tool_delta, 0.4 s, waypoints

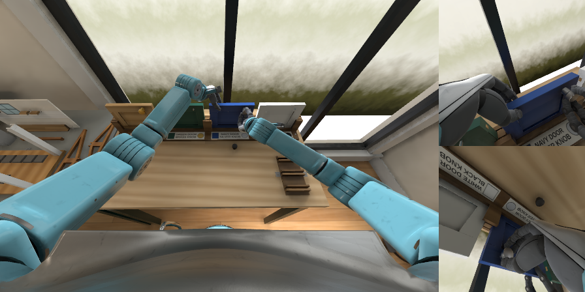R 117 469 499, -1 0 100, -35 94 0, 18, tips 14 28 125, 25 61 125, 6 62 124. L -4 459 535, 43 91 1, 1 0 -100, 13, tips 16 -32 124, 24 -60 126, 7 -60 125. Base. Head 0 56. Camera 631, 0 83 56, 100 0 0

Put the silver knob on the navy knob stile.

R500501501500500568485t501505499i499498499m500499499 L500500502499500500487t503474489i498514495m499514493 B500500500
